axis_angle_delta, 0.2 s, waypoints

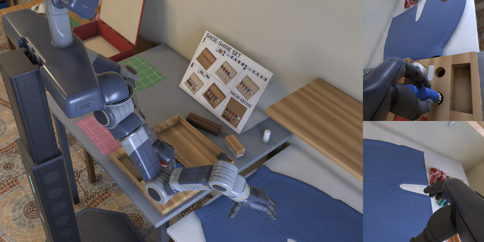R 312 -635 213, 0 0 -100, 91 -41 0, 96, tips 15 -12 123, 21 106 124, 4 106 125, -13 107 122, -28 104 102. L 238 -257 81, -1 -1 -100, -60 80 0, 19, tips 14 -29 124, 24 -62 125, 7 -64 126, -10 -43 56, -22 -41 51. Base. Camera -339 -1125 1290, 44 59 -67, 82 -57 4

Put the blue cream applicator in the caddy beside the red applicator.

right position: 0.0 0.0 0.0
left position: -0.1 0.0 -0.6; gripper: 0.4; thumb: 0.1 -1.1 -0.3; index: -0.1 0.4 -0.1; middle: -0.1 0.7 -0.2; ring: -0.1 0.0 0.1; little: 0.1 0.1 0.1
base: 0.0 0.0 0.0
